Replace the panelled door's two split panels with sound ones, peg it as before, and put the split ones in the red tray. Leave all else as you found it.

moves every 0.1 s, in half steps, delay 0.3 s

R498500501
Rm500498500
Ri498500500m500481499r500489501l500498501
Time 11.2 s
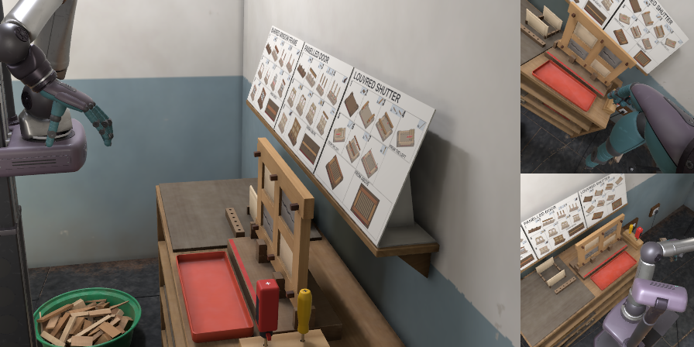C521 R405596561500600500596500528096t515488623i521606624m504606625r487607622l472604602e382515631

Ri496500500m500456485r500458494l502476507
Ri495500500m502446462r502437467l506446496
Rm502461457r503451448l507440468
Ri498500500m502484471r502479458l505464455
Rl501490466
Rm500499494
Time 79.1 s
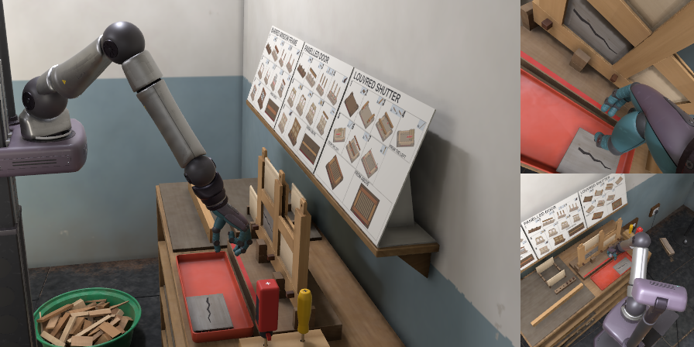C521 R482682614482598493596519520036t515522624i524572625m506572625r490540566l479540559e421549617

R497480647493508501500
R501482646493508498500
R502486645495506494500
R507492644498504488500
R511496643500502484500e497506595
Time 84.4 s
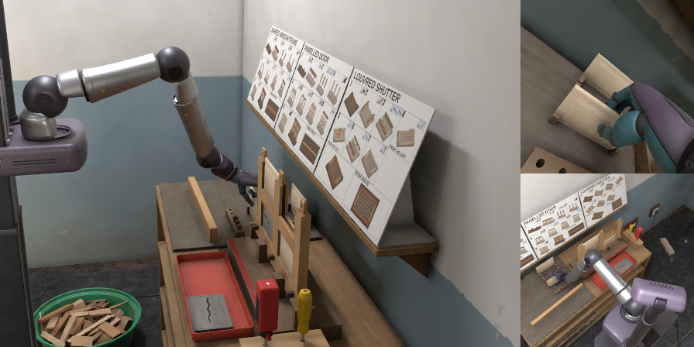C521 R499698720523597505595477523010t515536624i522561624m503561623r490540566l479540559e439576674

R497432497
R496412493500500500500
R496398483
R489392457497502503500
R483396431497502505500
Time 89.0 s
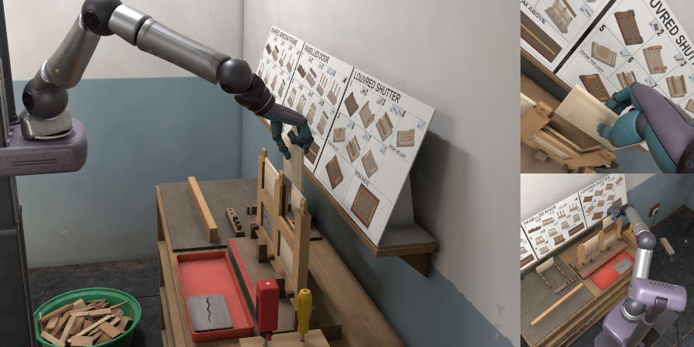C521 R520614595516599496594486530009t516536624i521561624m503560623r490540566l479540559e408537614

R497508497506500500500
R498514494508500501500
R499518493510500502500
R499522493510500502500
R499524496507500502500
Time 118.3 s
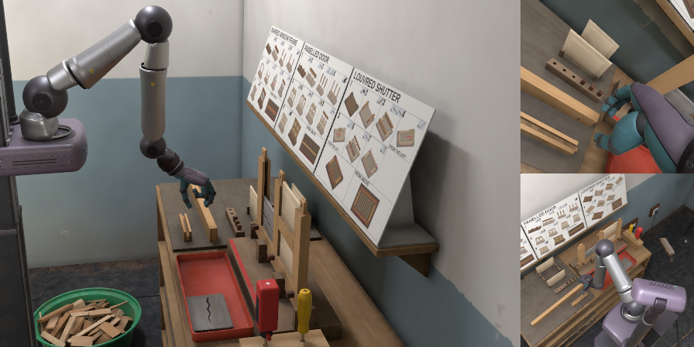C521 R458682679510600502597490523036t515521624i523573625m506572625r490540566l479539560e428546658

R587442411504500486500
R589446414502500487500
R592448414502500487500
R596452418502500490500
R600458420502502490500
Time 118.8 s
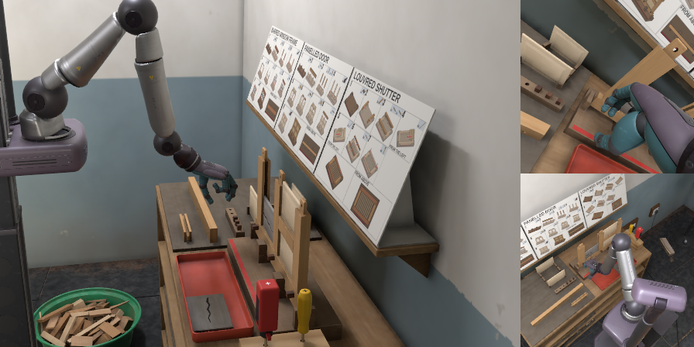C521 R477669661519598505595481523036t515521624i523573625m506572625r490540566l479539560e422539639

R605466429
R607478438
R599488450499500498500
R578494462
R553498476497500500500
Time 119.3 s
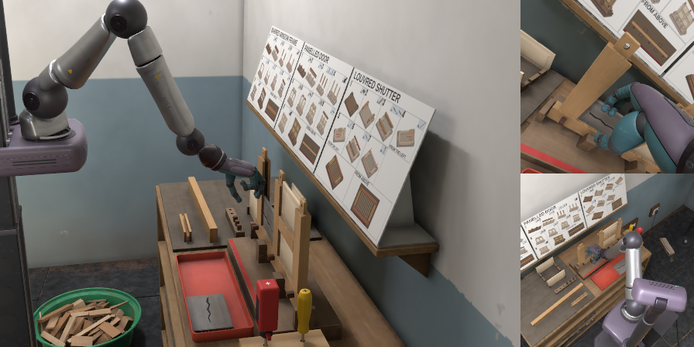C521 R498662646524597506594475522036t515521624i523573625m506572625r490540566l479539560e419541625

hold
hold
hold
R498498501
hold
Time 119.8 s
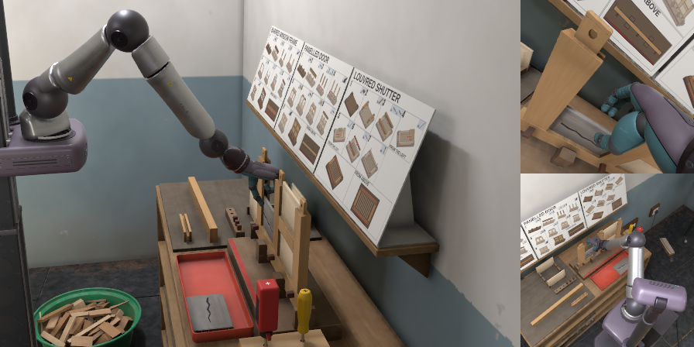C521 R510661640523597505594476523036t515521624i523573625m506572625r490540566l479539560e421547619

R498500501t500504500i500496500m500496500
R498514501i500498500m500498500r500500499l500500499
R498530501i500497500m500497500
R497546500t500505499i500498500m500497499
R497554500t499500500i501500500m501500500
R497554500t500505499i500498499m500498499
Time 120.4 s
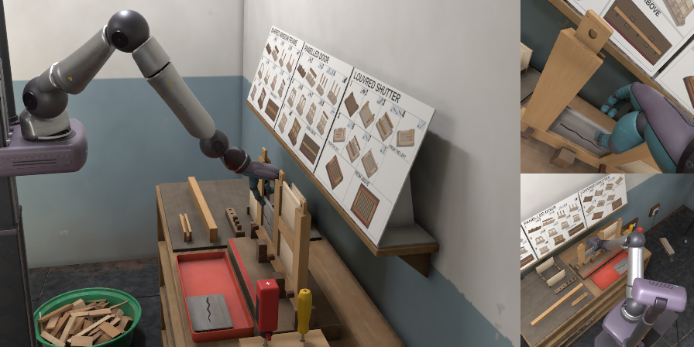C521 R510663641524597505594476523030t515525624i523570625m506570625r490540566l479539559e422548620

R497548500t500499500i500499500m500501500r500500501
R497532500
Rm500501501
hold
hold
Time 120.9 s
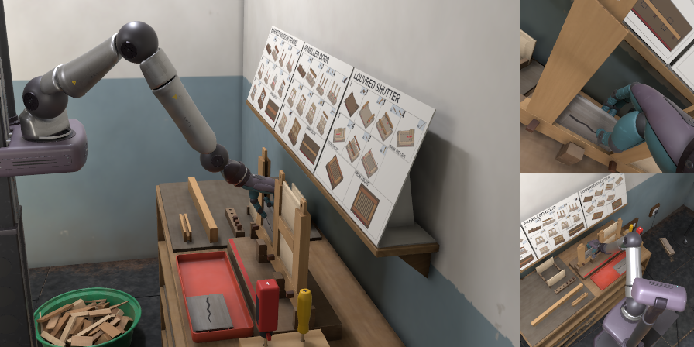C521 R510673640523597505594476523025t515527624i524568625m506568625r490540566l479539559e427555621

Rt501505500i498497500m498496500
Rt501509500i498493498m498493497
Rt501511498i499493498m498493497
Rt501512498i500493498m500493497
Rt502512497i500493498m500493497
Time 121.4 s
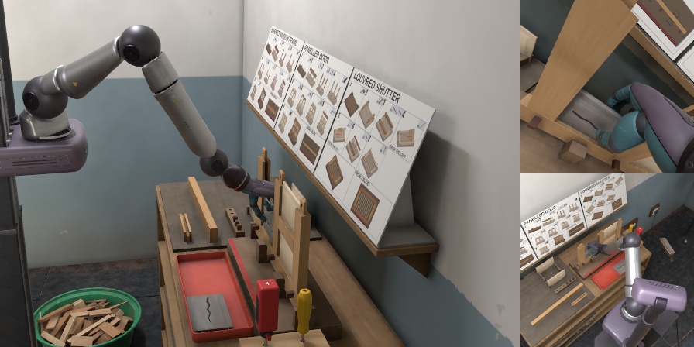C521 R510674640524597505594476523016t516532624i522563624m504563624r490540566l479539559e427555621

Rt501513497i500493498
Rt501515496m500493497
Rt500515495
hold
Ri499492497
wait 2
R498486501
R498472501501500502500
R500446500501498502500
R500424500500498503500
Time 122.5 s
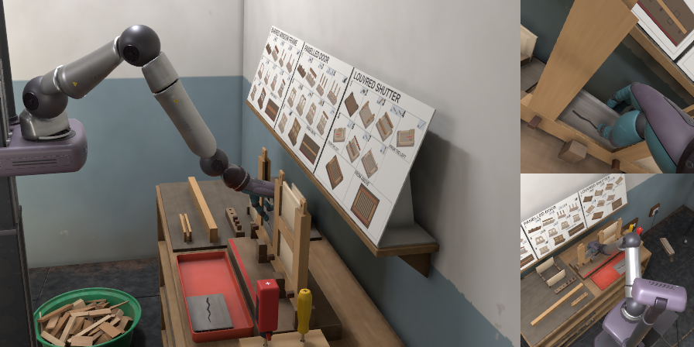C521 R510674640523597505594476523010t516536624i523561624m504561623r490540566l479539559e427555621

R499402498498498501500
R498390501498498501500
R498382501498498501500
R498380501500498503500
R497380500500498503500
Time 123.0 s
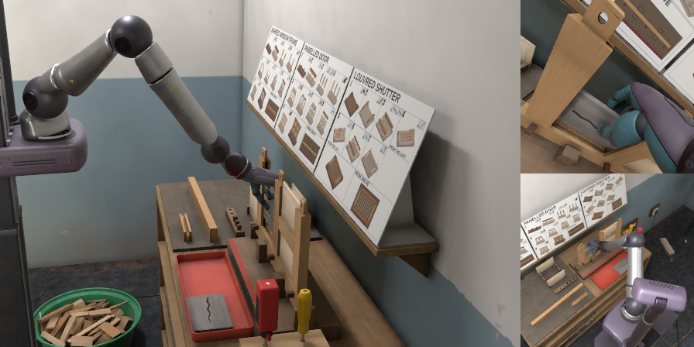C521 R510659640522597505595478524010t516536624i522561624m504561623r490540566l479539559e419546618

R497378500498498504500
R499378498
R498378501497496503500
R498380501
R496384501500496503500
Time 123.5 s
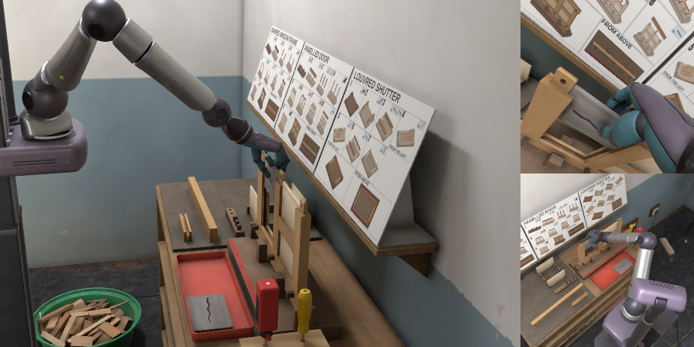C521 R510637640519598504595480525010t516536624i522561624m504561623r490540566l479539559e405538609

R486398502500498506500
R472424501499498511500
R451486497496500517500
R434548496495500522500
R423594492494502524500
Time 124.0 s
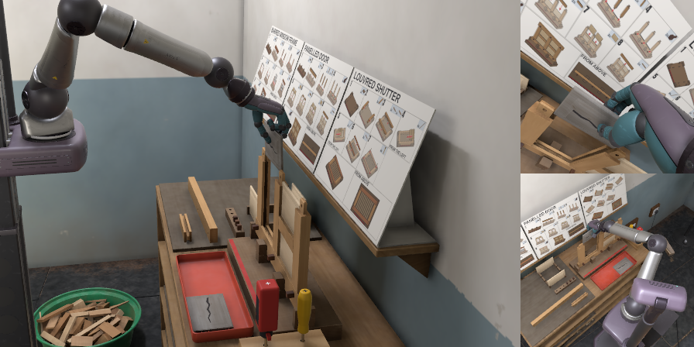C521 R508612640516599503595484527009t516536624i522561623m504561623r490540566l479539559e395534604

R418610491494502526500
R417614489494502526500e510504502
R417614489494500526500e517508501
R420616489492500528500e525514502
R423618489492500528500e536518506
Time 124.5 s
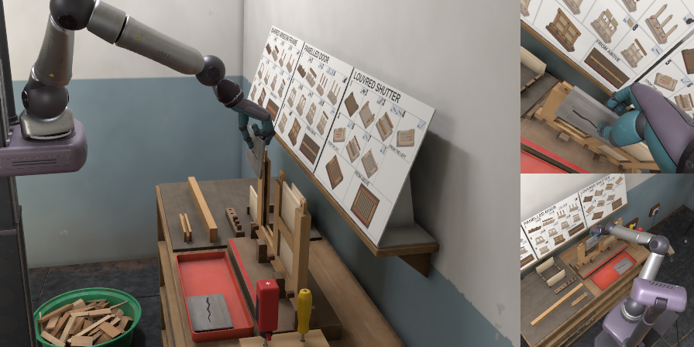C521 R495626639501600500596499526009t516536624i522561623m504561623r490540566l479539559e394533606

R428622490492502531500e548530507
R434626488492502533500e558540503
R444630487490500537500e571558500
R453632485490500540500
R461636486489500543500
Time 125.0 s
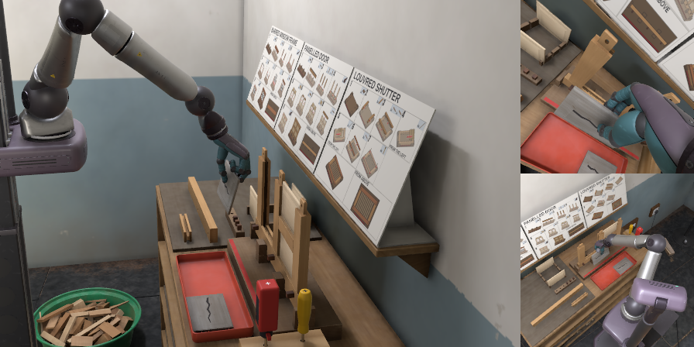C521 R478651636481598495595520525009t516536624i522561623m504561623r490540566l479539559e402537606

R469638485491500545500
R474638485491500545500
R479630484492498543500e576624506
R481608487491498536500e559610508
R487580490494498526500
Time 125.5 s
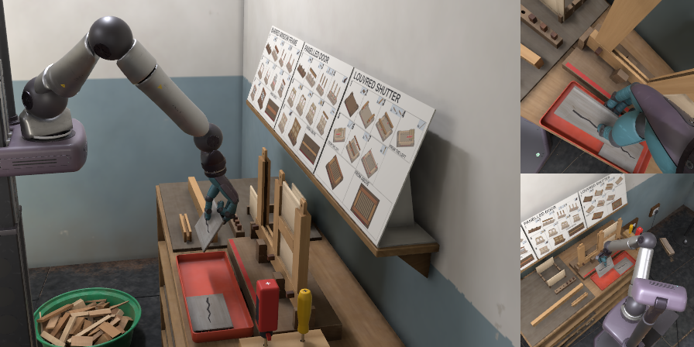C521 R469679633452587489584549523009t516536624i522561623m504561623r490540566l479539559e419556606

R492546496495500515500
R496520498498500507500
hold
R497500500
hold
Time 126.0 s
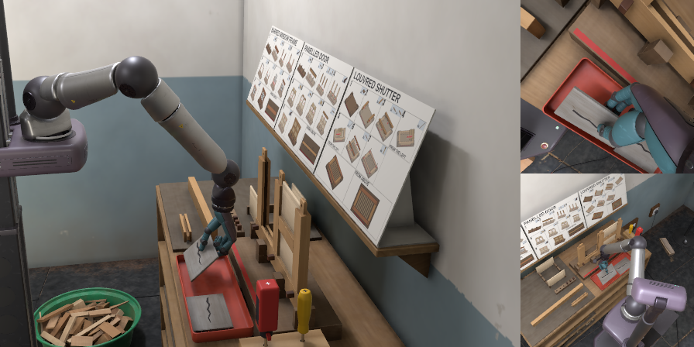C521 R465697630435574485571567521009t516536624i522561623m504561623r490540566l479539559e428573607

hold
R499512498497500505500
R502526496493502511500
R505542496490502519500
R506548495488502520500
R503546497
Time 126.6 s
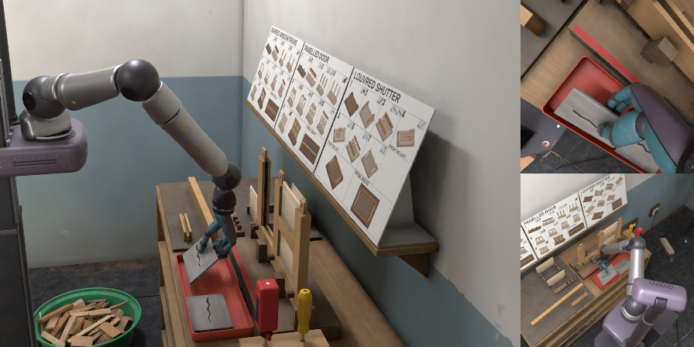C521 R465700630432572484569570520009t516536624i522561623m504561622r490540566l479539559e429575608

R499538498496500508500
R496522498
R497510500
R500502500
hold
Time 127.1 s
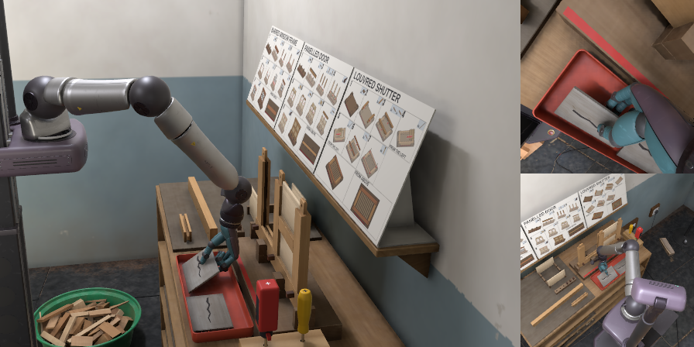C521 R466708629426564481562577516009t516536624i522561623m504561622r490540566l479539559e434586613

hold
hold
Rt500507498i500496499m500497499
Rt501500500i500499500m500499500
Rt500498500i500502500m500502500
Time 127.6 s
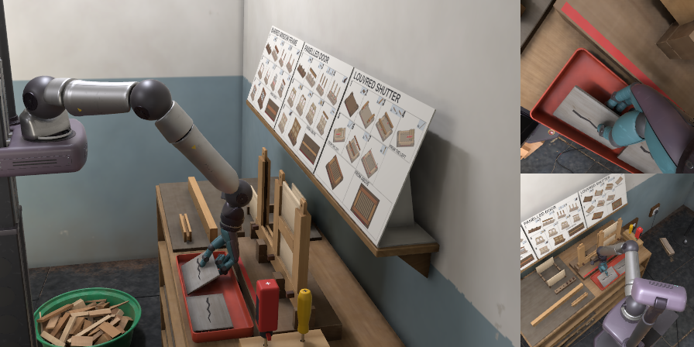C521 R466709629425564481562577516011t516535624i523561624m503561623r490540566l479539559e434586613

Rt500496500i500504500m500504500
R498500501500500494500t499487500i500511501m500511501
R500498500502502490500i501512501m501512501
R500498500503502485500m502508501
R500498500504502483500i501505501m503505501
R500500500504500483500i500502500m502503501
R500500500503500485500m502502501
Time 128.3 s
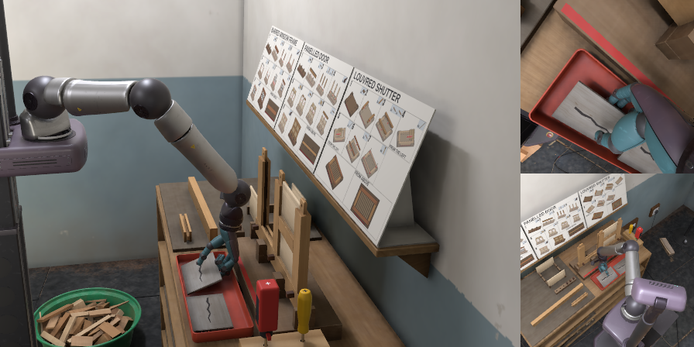C521 R466709629428567482565574516037t515522624i523575625m504575624r490540566l479539559e433585612

R501500502503500485500
R501498502504502483500i500499500
R501498502504502483500e488484486
R501498502504500483500i500499501
R501500502504500483500
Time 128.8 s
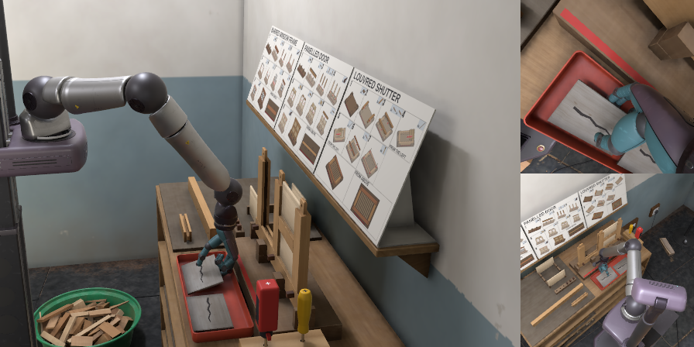C521 R467709629436575484573566518041t515521624i524577625m507577626r490540566l479539559e432581610

R501500502504500483500m499500500
R504498502504502480500
R504496502506500479500
R507494502505500478500
R505492503506500476500i500499499m500497499
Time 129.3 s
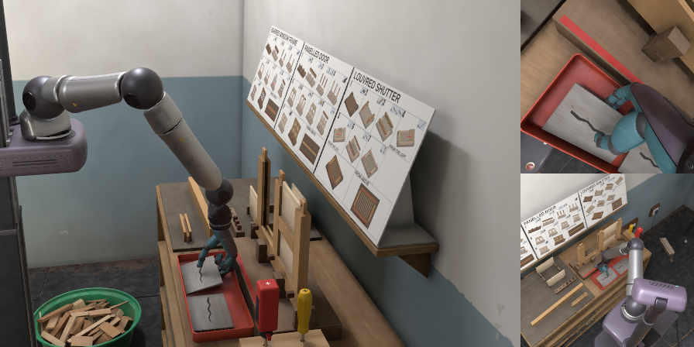C521 R468710630447584487582554519040t515521624i524576626m506576626r490540566l479539559e430578608

R505488503505500475500m500496499
R507482502505500472500m500496500
R509464508507500468500i500499500
R510442518510500465500i500497500
R515416542511500467500
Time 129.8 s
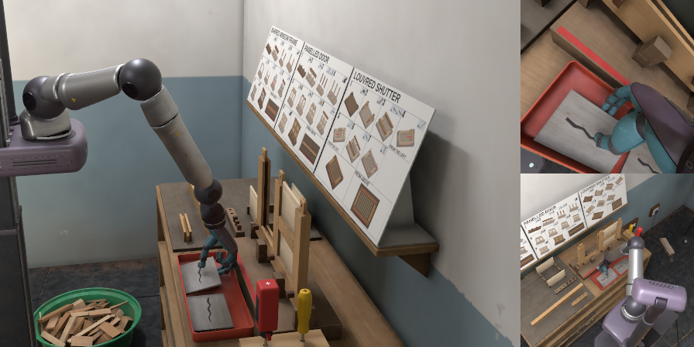C521 R470709630461592490589540521038t515521624i524575625m506573625r490540566l479539559e430571611

R519400565509500471500
R525398589511500472500
R527406603509500471500
R526422614508498467500
R527436624509496464500
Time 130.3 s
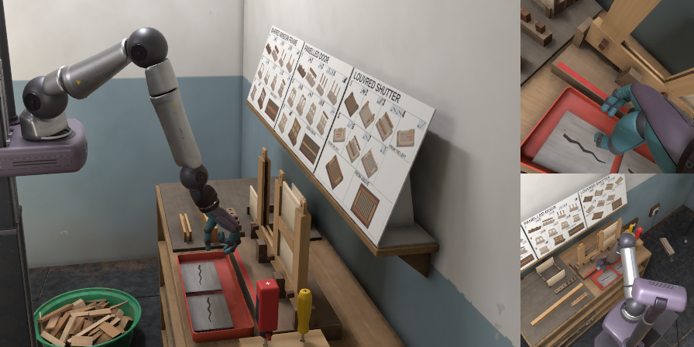C521 R476691642485599498596515523036t515521624i523573625m506572625r490540566l479539559e430554632

R528448629509496458500
R532456630509496458500e492500636
R536462629509498458500
R542468630509500458500
R551474628512502458500
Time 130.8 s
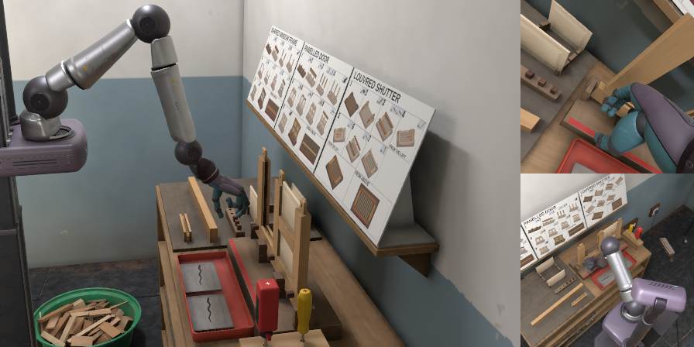C521 R482680665509600504596490525036t515521624i523572625m506572625r490540566l479539559e428547660

R557480625512504458500
R562486623510504460500
R567490622510504463500
R574496618508504467500
R582502614508504472500
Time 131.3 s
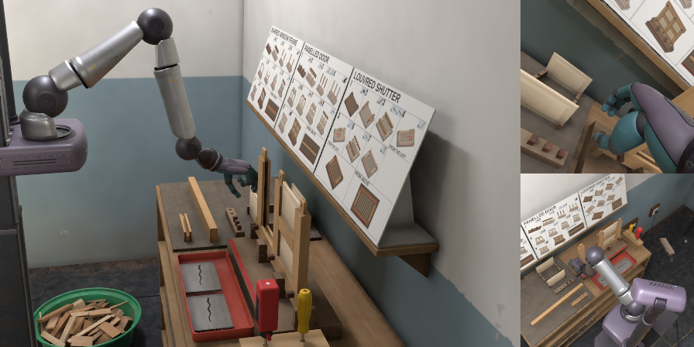C521 R495674692537592511589461522036t515521624i523572625m506572625r490540566l479539559e427553682

R591510607504504480500
R597516599502502487500
R601524588499500496500
R599532576497498503500
R589540555496498514500
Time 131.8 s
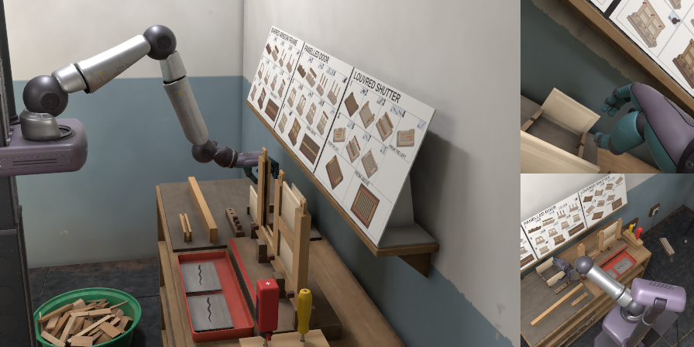C521 R515675718554583513581444518036t515521624i523572625m506572625r490540566l479539559e428567695

R575544536494500524500
R557540517494500526500
R542534506494500524500
R524520501
hold
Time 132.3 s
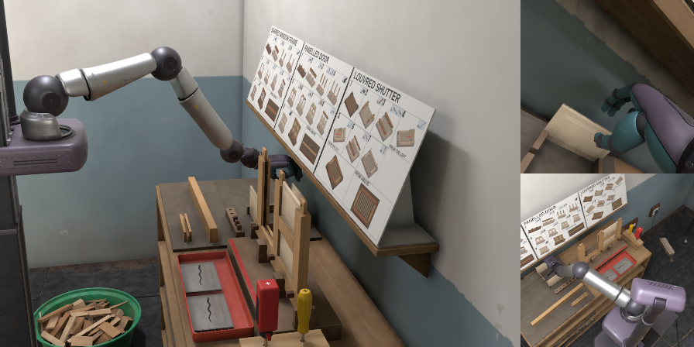C521 R531683728545588511586453520036t515521624i523572625m506572625r490540566l479539559e431582697

hold
hold
hold
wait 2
R500498494
hold
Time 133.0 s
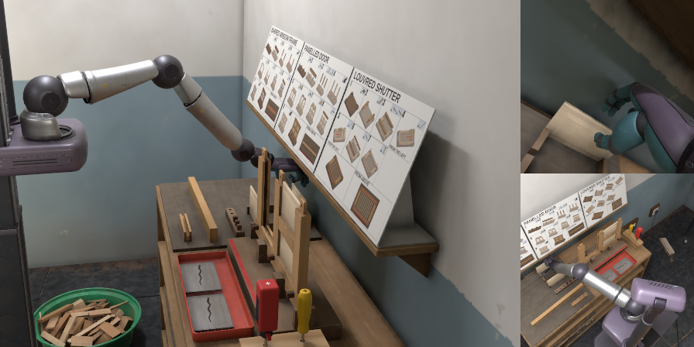C521 R534686729540591509589459521036t515521624i523572625m506572625r490540566l479539559e432586697

hold
hold
R497498497
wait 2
R503500497500500506500t500504500i500496500m500496500
R507504499498500510500
R512514498497500515500t500501500i500501501m500499500
R510526499497500515500t500506499i500498500m500497499r500500499
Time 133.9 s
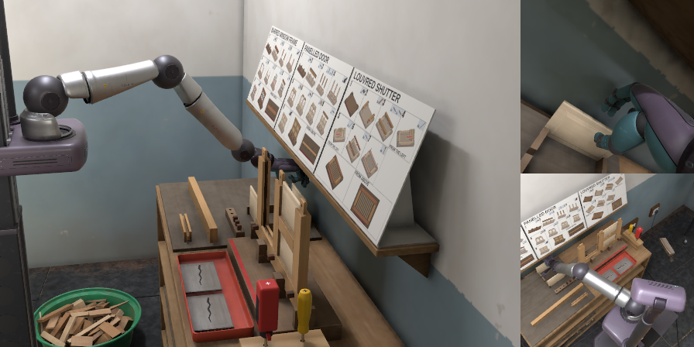C521 R534686728540591509589459521036t515521624i523572625m506572625r490540566l479539559e432586697

R507538499t500500499i501500500m500499500
R503544500t500504499i500497499m500497499
R499546498t500499500i500499500m500501500
R497542497500500500500t500499501
R497526497
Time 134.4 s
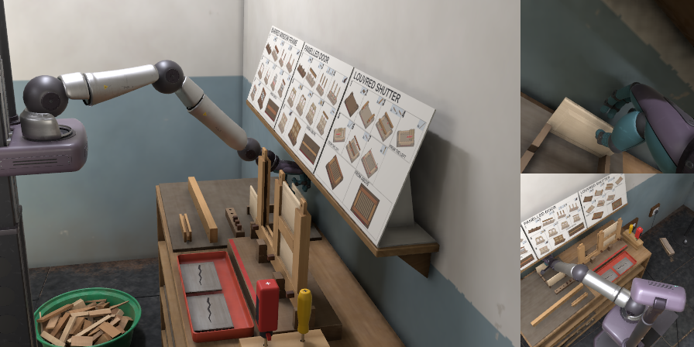C521 R536692728531595507592468522027t515526624i524569625m506567625r490540566l479539559e432593698

hold
R499502498
Rr500500501
hold
hold
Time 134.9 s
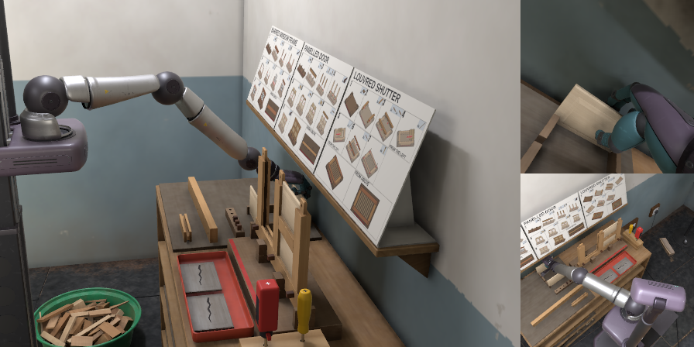C521 R536698728531595507592468522028t515525624i524568625m506568625r490540566l479539559e432598698

Rt500508500i498497500m498496501
Rt501513498i498493498m498493497
Rt502513497i499493498m498493497
Rt502513497i499493498m499493497
Rt502513497i500493498m500493497
Rt501514496
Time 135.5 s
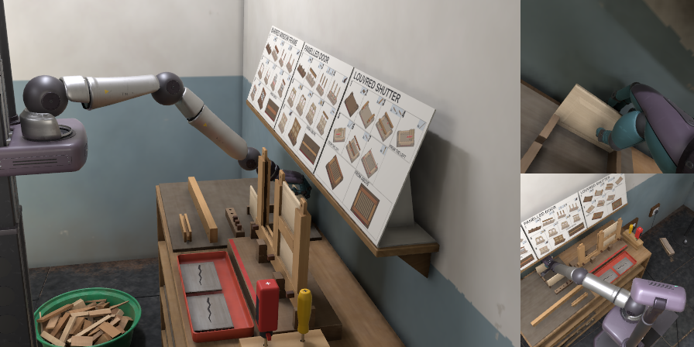C521 R536698728531595507592468522013t516535623i522563624m504563623r490540566l479539559e432599698

Rt501515495
Ri499493498
Rm500493497
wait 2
R500482497
R499464496
R495444494500500494500
R486432493504500489500
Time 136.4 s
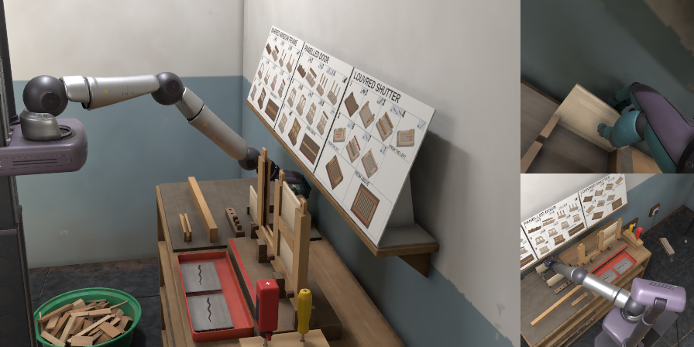C521 R535698728531595507592468522010t516537624i522562624m503562623r490540566l479539559e432598698

R472428489506500479500
R460430490508500469500
R448432489509500464500
R437434488509502464500
R418438481508506467500
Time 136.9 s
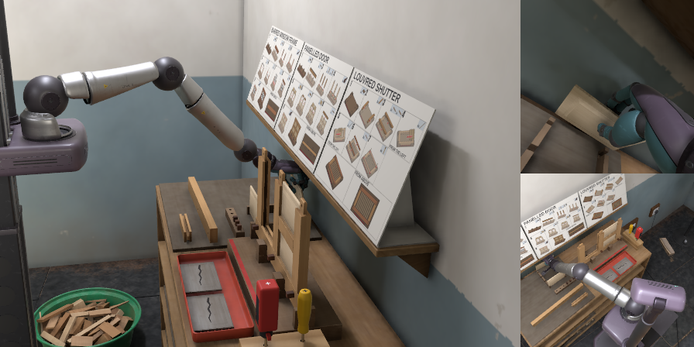C521 R533685727540591509589459521010t516537624i522562624m503561623r490540566l479539559e432584696

R397444472506510474500
R387446457505514485500
R389440447502514496500
R406428433498510513500
R424414426495506525500
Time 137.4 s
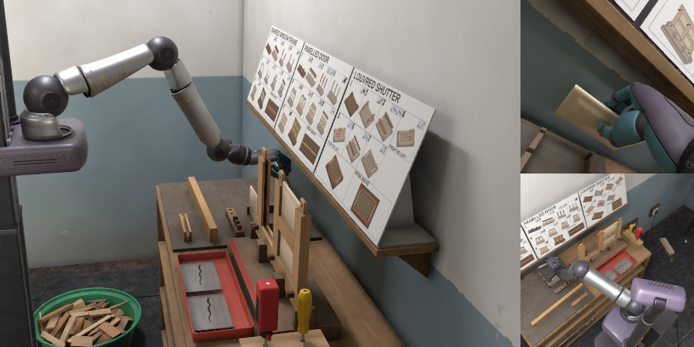C521 R516673723559580511578439514010t516537624i522562624m503561623r490540566l479539559e426570699

R439404416493502535500
R446400412491500539500
R455398410491498542500
R462396406491498539500
R470396402491498536500
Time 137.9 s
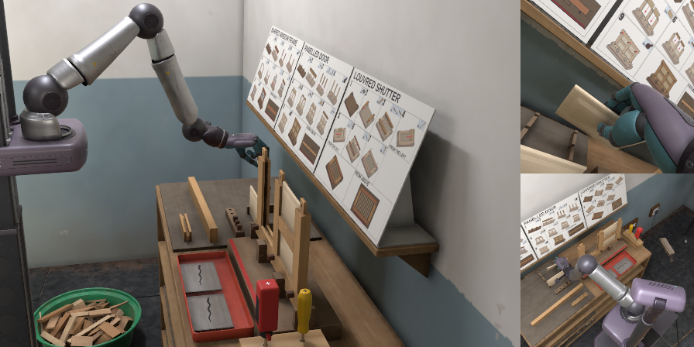C521 R498654707545589506588455513010t516537624i522562624m503561623r490540566l479539559e416543690

R477398399492498531500
R487400395492498528500
R494402395491498523500
R503404392493498519500
R507406391493498516500
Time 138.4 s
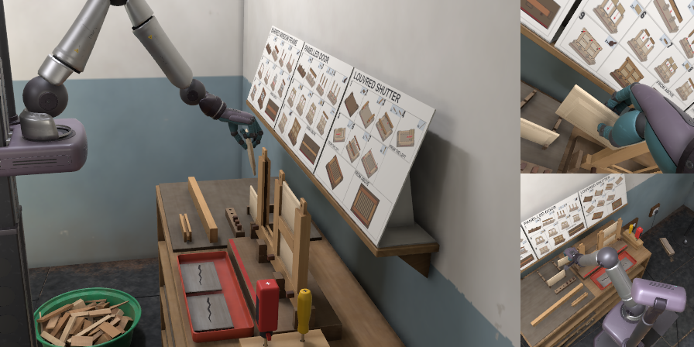C521 R493635689524597502596476516009t516537624i522562624m503561623r490540566l479539559e401523671

R515408388493498514500
R520414388493496511500
R533426385494494502500
R546442385496490495500
R559462387498488488500
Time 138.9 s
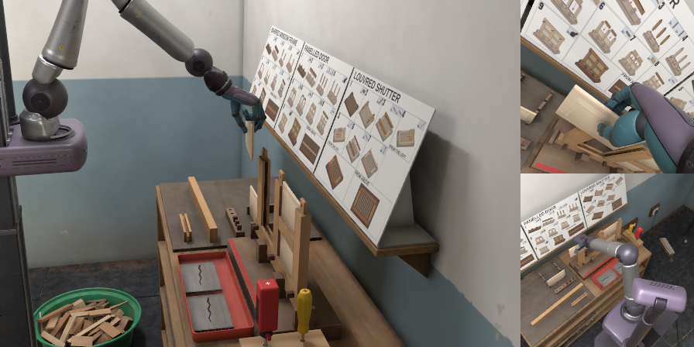C521 R494617666513599497598488519009t516537624i522562624m503561623r490540566l479539559e391516652

R563478394500486484500
R555498417501488486500
R541510444
R525514471
hold
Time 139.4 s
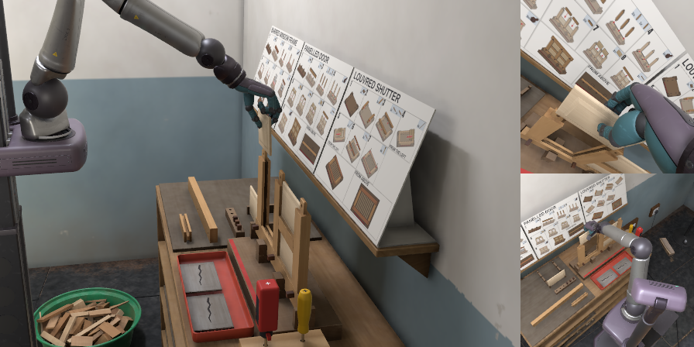C521 R506609645519598496595483527009t516537624i522562624m503561623r490540566l479539559e394520632

hold
hold
hold
hold
hold
R495498504
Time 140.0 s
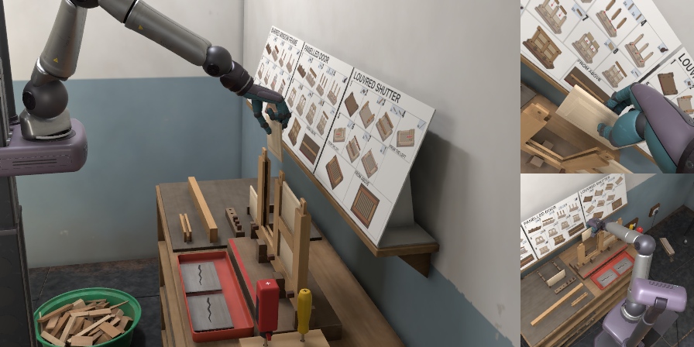C521 R510611641521598497594481528009t516537624i522562624m503561623r490540566l479539559e397522627

hold
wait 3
R500502500500498506500
R501506502500496513500
R501512502500496513500
R498514501
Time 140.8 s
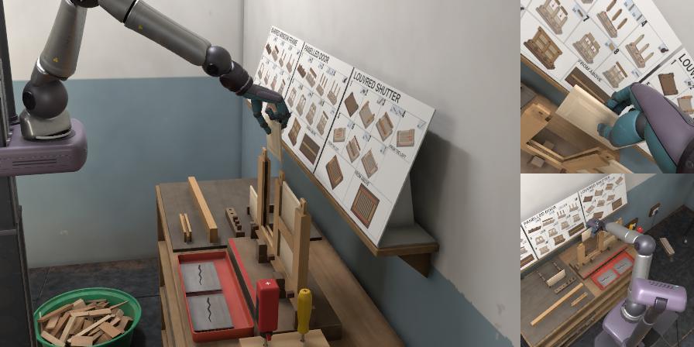C521 R509611641521598497594481528009t516537624i522562624m503561623r490540566l479539559e397522628

R496512501
R495508504
R497504503503500500500
R498504501
R497508497506500500500
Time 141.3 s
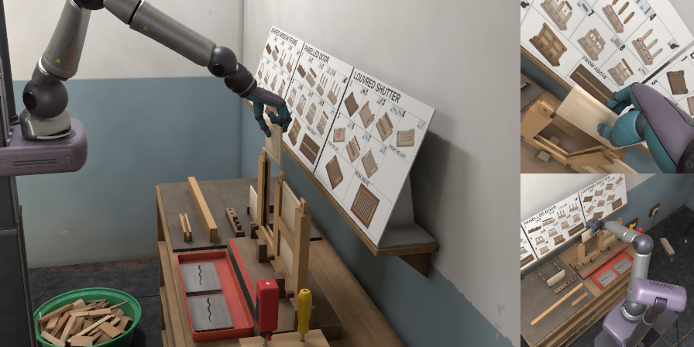C521 R510614642515599497595487530009t516537624i522562624m503561623r490540566l479539559e399524628

R498514494507500502500
R498520491510500502500
R501524492510500502500
R501526492508500501500
R499526496
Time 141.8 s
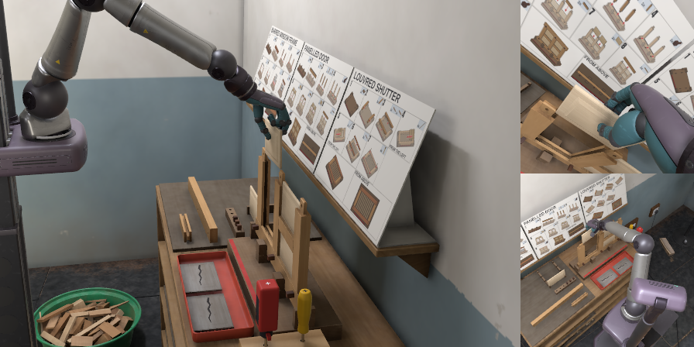C521 R509617641513599501595487530009t516537624i522562624m503561623r490540566l479539559e400526625

R497524497
R496524501
hold
R498508501
hold
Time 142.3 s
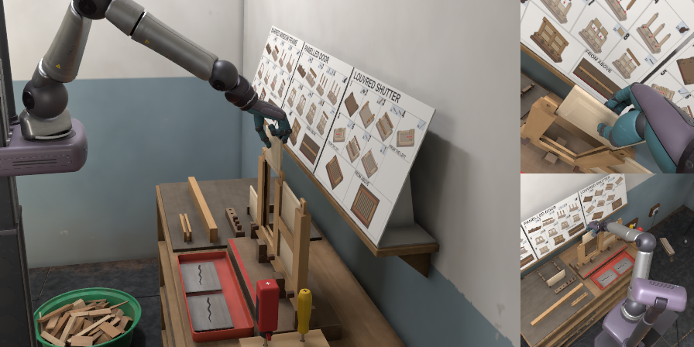C521 R510622640513599505595486529009t516537624i522562624m503561623r490540566l479539559e403529620

hold
R497498500
hold
R497508500
R497526500
R497550500
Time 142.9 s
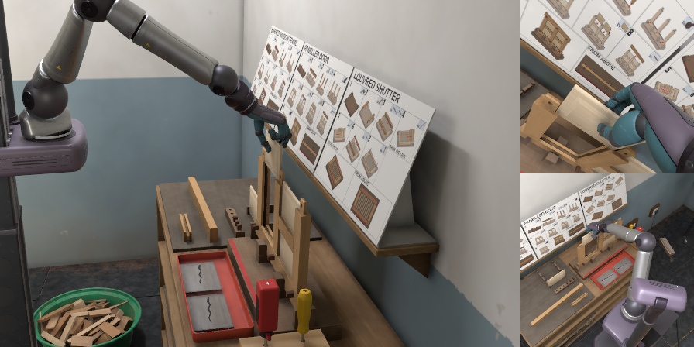C521 R510624641513599505595486529009t516537624i522562624m503561623r490540566l479539559e403530620

R497568500
R497578500
R497582500
R497584500
R498584501
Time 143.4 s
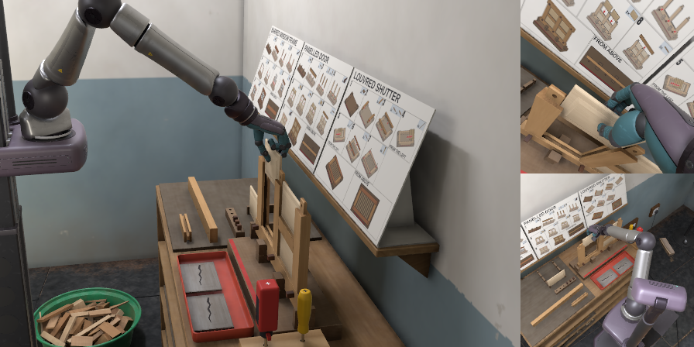C521 R510634641513599505595486529009t516537624i522562624m503561623r490540566l479539559e407534616

R498584501
R498584501
R497584500
R497584500500500500500
R498580501
